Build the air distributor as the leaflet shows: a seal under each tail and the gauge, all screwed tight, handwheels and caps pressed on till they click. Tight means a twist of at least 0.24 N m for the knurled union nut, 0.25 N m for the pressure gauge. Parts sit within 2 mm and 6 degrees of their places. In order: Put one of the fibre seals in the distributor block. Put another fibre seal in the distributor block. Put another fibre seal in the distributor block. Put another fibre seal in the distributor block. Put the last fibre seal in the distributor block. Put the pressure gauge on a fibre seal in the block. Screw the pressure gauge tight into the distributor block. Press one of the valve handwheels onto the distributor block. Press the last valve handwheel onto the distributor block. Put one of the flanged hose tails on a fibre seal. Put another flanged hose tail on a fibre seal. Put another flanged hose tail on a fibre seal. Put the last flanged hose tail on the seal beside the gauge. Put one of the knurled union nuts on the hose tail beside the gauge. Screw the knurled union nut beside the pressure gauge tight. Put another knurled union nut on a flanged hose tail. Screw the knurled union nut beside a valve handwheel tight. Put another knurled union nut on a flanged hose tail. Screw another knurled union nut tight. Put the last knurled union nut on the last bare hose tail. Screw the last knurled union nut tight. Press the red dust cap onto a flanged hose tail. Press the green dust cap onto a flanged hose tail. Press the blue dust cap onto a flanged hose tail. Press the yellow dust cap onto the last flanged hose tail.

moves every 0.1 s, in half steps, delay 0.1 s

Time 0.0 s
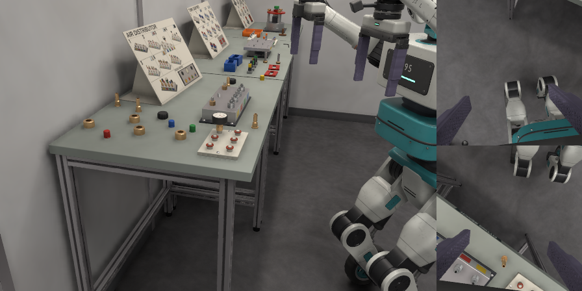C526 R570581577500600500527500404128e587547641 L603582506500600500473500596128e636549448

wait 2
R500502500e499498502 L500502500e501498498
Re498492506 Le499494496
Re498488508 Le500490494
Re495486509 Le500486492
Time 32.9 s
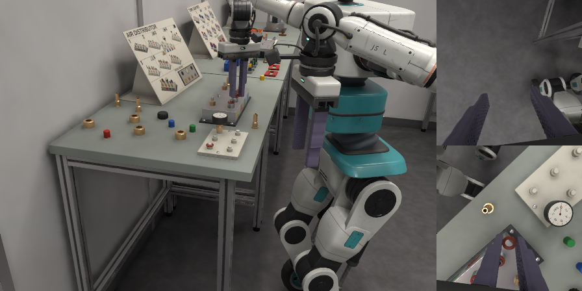C526 R517611571499600499410499456022e519536643 L546598435499600501485499599068e612554407

R517500606e583520591
R515500606e591530585
R515500606
R515500606
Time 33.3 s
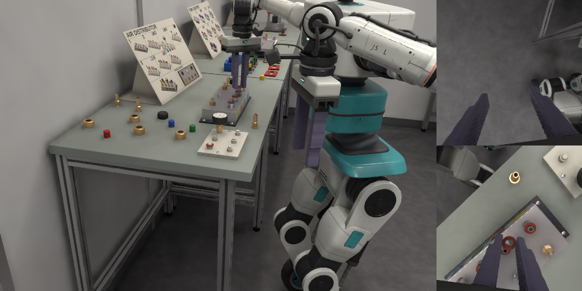C526 R520611593500600499410499456022e537542664 L546598435499600501485499599068e612554407

R515500606
R514502608
R515504606
R514508595
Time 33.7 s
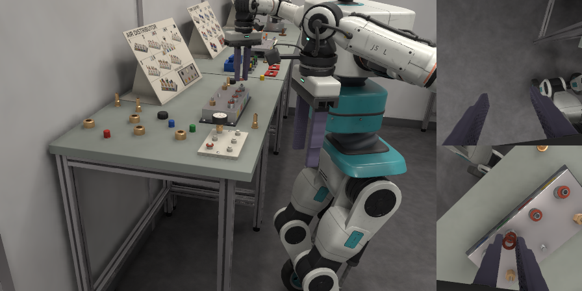C526 R523611616499600499410499456022e562553678 L546598435499600500485499599068e612554407

R512512578
R507518550
R502518521
R500512506
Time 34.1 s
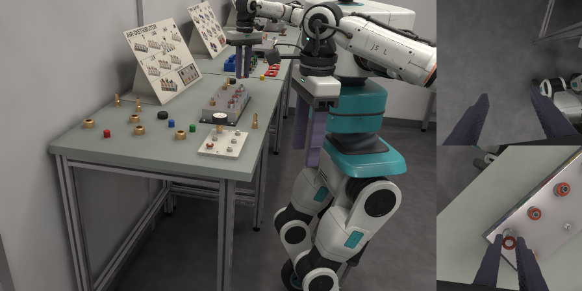C526 R525614630500600499410500456022e579560681 L546598435499600500485500599068e612554407

hold
hold
hold
R498512499e502506501
R499522498e504508501
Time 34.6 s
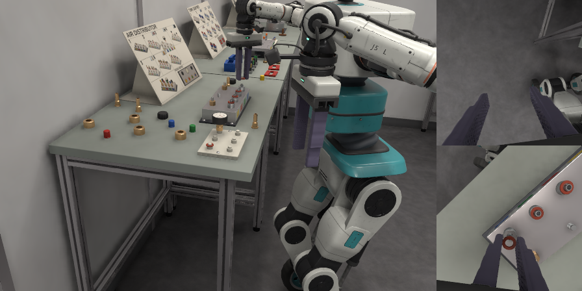C526 R525614631500600500410500456022e579560681 L546598435499600500485500599068e612554407

R501524498
R500520500
R500516500
R500514500
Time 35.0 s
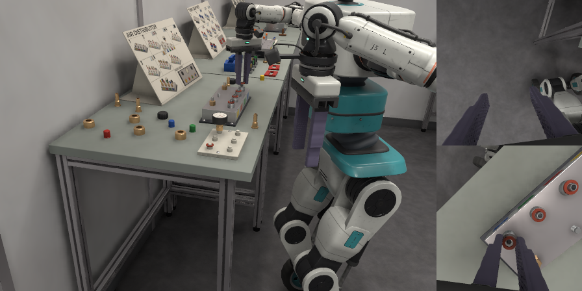C526 R525619630500600500410500456022e580561681 L546598435499600500485500599068e612554407

R500510500
hold
hold
R500498500500500500515
R500500500500500500511
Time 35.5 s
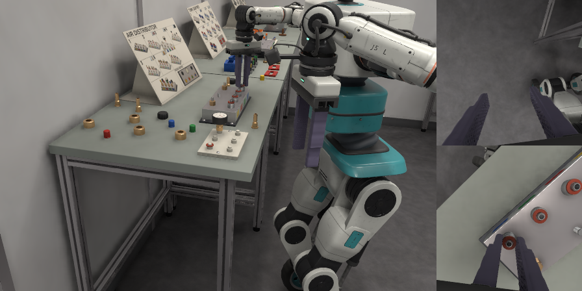C526 R525621630500600500410500456022e580561681 L546598435499600500485500599068e612554407

R500500500
hold
hold
hold
R498496499500500500503
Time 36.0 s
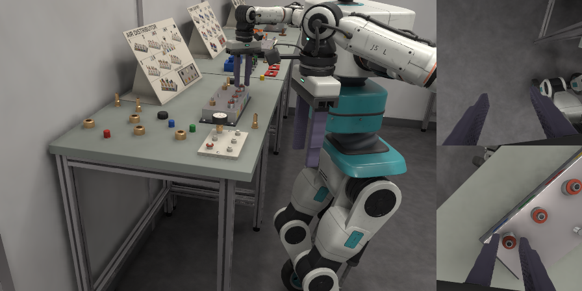C526 R525621630500600500410500456033e580561681 L546598435499600500485500599068e612554407

R497480495
R496466484
R488466453
R478472420
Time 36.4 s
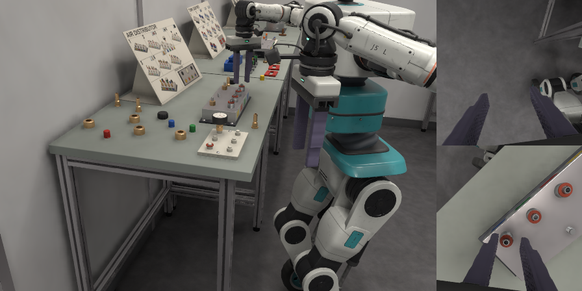C526 R524616628500600500410500456036e578560680 L546598435499600500485500599068e612554407

R472482403
R471492399
R472496397e385450452
R470498397e390450439
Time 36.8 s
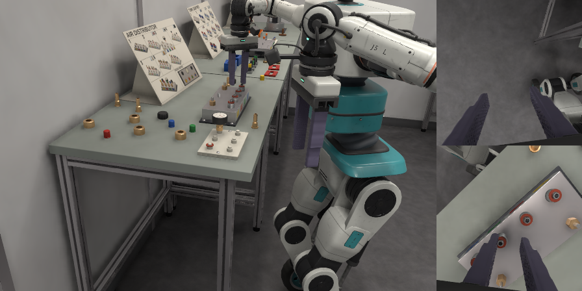C526 R518613603500600501410500456036e548547672 L546598435499600500485500599068e612554407

R472500397e399460431
R472502397e406466420
R471502395e413472414
R471502395498498501500e423480409
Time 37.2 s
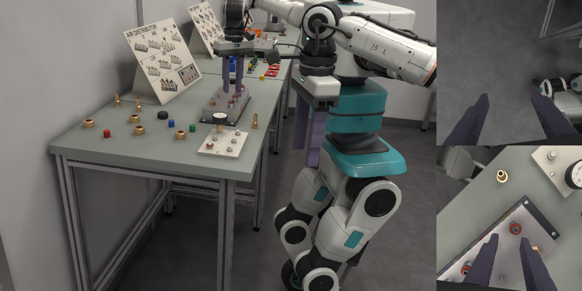C526 R513613584500600501410501456036e531540659 L546598435499600500485500599068e612554407

R470502397e435484410
R470502398
R470502397
R470502397
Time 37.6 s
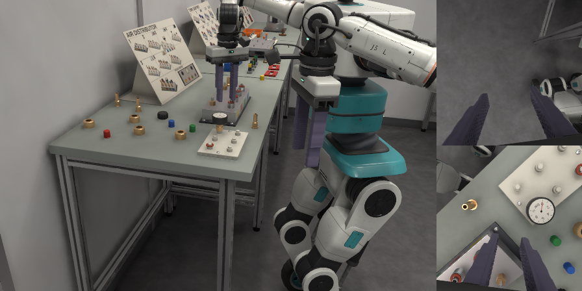C526 R507613558500600501411501455036e513536631 L546598435499600500485500599068e612554407

R470502397
R470504398
R470510398e483504404
R468516398
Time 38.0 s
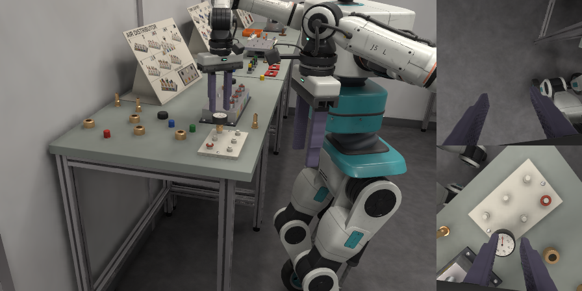C526 R502614538501600501411501455036e508537614 L546598435499600500485500599068e612554407

R470528405
R473540418
R479544447
R488540474
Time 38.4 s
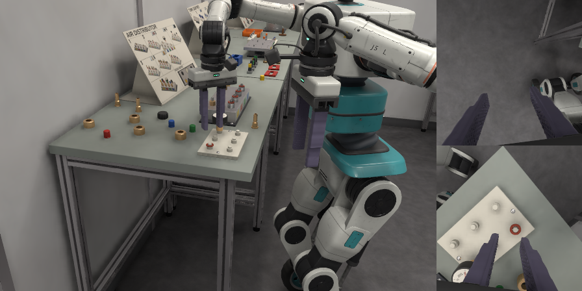C526 R497620518501600501411501455036e507541593 L546598435500600500485500599068e612554407

R494524492
hold
hold
hold
